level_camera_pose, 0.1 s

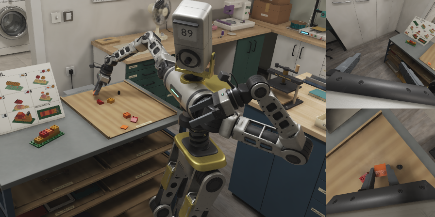R -330 926 1887, -41 91 -11, -27 0 96, 31. L 131 531 955, -85 52 0, 8 13 99, 110. Base. Camera 985, 3 47 88, 100 -7 0
R417731722459591489473500596031 L533633489415552500508513599110 B500500500

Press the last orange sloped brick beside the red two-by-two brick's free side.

R413728710461591486466500594000
